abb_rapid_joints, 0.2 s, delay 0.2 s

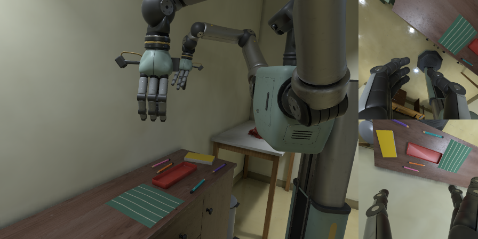R joints -5 133 22 107 -78 42 45, 452 -406 1271, 13 4 -99, 15 99 6, 126, tips 0 -76 145, 23 103 129, 0 74 147, -23 103 129. L joints 156 37 -138 106 -79 46 -129, 475 287 1255, 0 0 -100, 0 -100 0, 36, tips 0 28 145, 23 -26 147, 0 -26 147, -23 -26 147. Torso joints 786. Base. Camera 384 850 1359, 5 -98 -21, -100 -7 5
T_ROB_R: MoveAbsJ [-4.8,132.6,21.5,107.5,-77.8,42.5,44.8], vmax, fine, tool0;
T_ROB_R: g_MoveTo 126.1;
T_ROB_R: Set_thumb [0.0,-75.5,145.0];
T_ROB_R: Set_index [23.0,102.8,129.1];
T_ROB_R: Set_middle [0.0,73.6,146.7];
T_ROB_R: Set_ring [-23.0,102.8,129.1];
T_ROB_L: MoveAbsJ [156.3,37.2,-137.9,105.8,-79.2,46.2,-129.0], vmax, fine, tool0;
T_ROB_L: g_MoveTo 36.2;
T_ROB_L: Set_thumb [0.0,27.8,144.7];
T_ROB_L: Set_index [23.0,-26.0,146.5];
T_ROB_L: Set_middle [0.0,-26.0,146.5];
T_ROB_L: Set_ring [-23.0,-26.0,146.5];
Set_torso [786.0];
Set_base [0.0,0.0,0.0];

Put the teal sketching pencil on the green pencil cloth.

T_ROB_R: MoveAbsJ [9.0,123.0,5.9,112.1,-75.6,37.8,42.2], vmax, fine, tool0;
T_ROB_R: Set_thumb [0.0,-75.3,145.1];
T_ROB_R: Set_index [23.0,102.1,129.0];
T_ROB_R: Set_ring [-23.0,102.1,129.0];
T_ROB_L: MoveAbsJ [156.2,37.1,-137.9,105.8,-79.1,46.2,-129.0], vmax, fine, tool0;
T_ROB_L: g_MoveTo 36.9;
T_ROB_L: Set_thumb [0.0,28.3,144.8];
T_ROB_L: Set_index [23.0,-26.4,146.6];
T_ROB_L: Set_middle [0.0,-26.4,146.6];
T_ROB_L: Set_ring [-23.0,-26.4,146.6];
Set_base [-0.2,0.0,0.0];
